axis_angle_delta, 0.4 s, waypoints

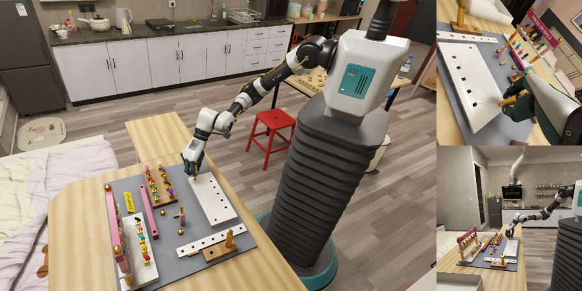R 431 -417 77, 1 0 -100, 100 2 1, 12, tips 15 32 124, 24 58 126, 6 60 125, -10 43 56, -22 42 51. Base. Camera 1011 55 801, -66 -42 -62, -56 82 5

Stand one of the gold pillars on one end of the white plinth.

position: 0.1 0.1 -1.1; gripper: 0.0; thumb: 0.0 1.1 -0.3; index: -0.1 -0.4 -0.1; middle: 0.0 -0.6 -0.3; ring: 0.0 -0.1 0.0; little: 0.1 0.0 0.0
